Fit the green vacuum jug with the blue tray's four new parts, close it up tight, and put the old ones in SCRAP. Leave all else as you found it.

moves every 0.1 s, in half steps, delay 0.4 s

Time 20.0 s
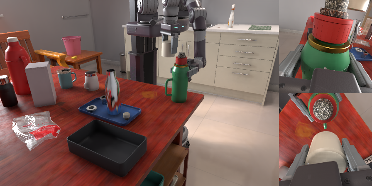C524 R535558500501600501534500406068e526439535 L551584504435499424424501565090e586520573

R404582509499606502500e429570447
R403582515499606502500
R403582522498606504500
R407582529498608504500
R411580533499604502500e409578482
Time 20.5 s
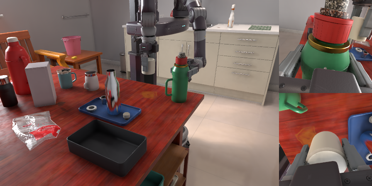C524 R509579498500600501442501419068e512453519 L551584504435500424424501565090e586520573

R413578539499602502500e405580494
R421572541499594502500e412576502
R433562539499582502500e423568508
R451556528499562502500
R470558518499536502500
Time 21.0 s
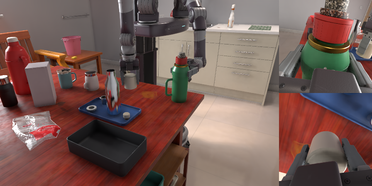C524 R482603505500600500401500511068e485476511 L551584504435500424424501565090e586520573

R486554508499518502500
R495542504
R499524502
hold
R500510500498498499518
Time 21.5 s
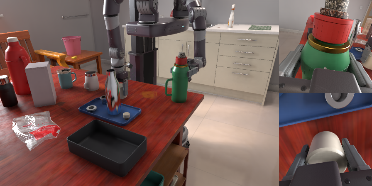C524 R470618511500600500416500555068e472489513 L551584505435500424424501565090e586520573

hold
hold
hold
hold
hold
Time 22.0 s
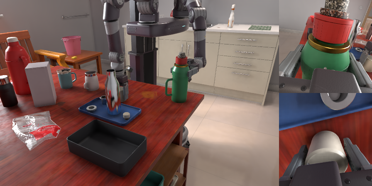C524 R470623511500600500417500556086e471495513 L551584505435500424424501565090e586520573

hold
hold
hold
R501474503
R501450503
R501434503
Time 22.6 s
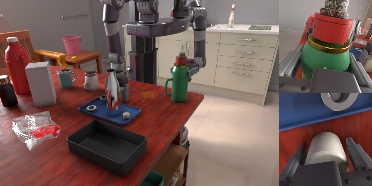C524 R470623511500600500417500556086e471496513 L551584504435500424424501565090e586520573

R502430501502500501465
R508428498
R523430492500496500500
R548430479500488500500
R573430467501482498500
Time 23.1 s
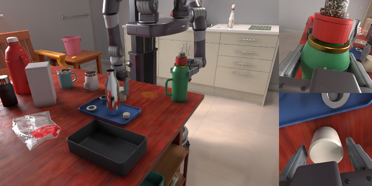C524 R470611511500600500417500556086e473484514 L551584505435499424424501565090e586520573

R592430461501478498500
R602428460500476500500
R605424466500476500500
R606422474502476501500
R609422485502478501500
